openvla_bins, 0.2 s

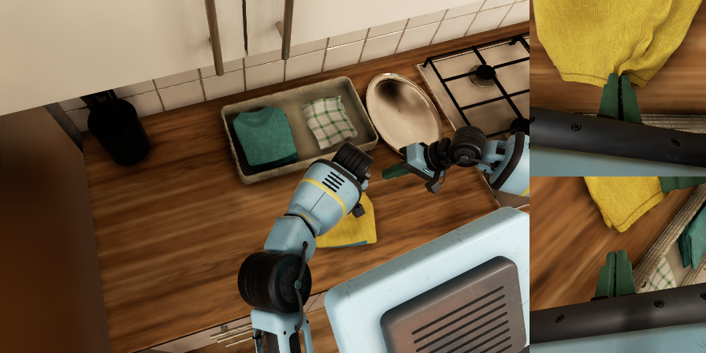R 317 -6 1057, -61 29 74, -78 -34 -52, 0. L 178 43 1052, -1 34 94, -100 5 -3, 2. Base. Camera 1944, 1 -42 -91

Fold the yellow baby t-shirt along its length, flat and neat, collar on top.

128 128 128 128 128 128 12 130 129 118 145 126 128 0 128 128 128
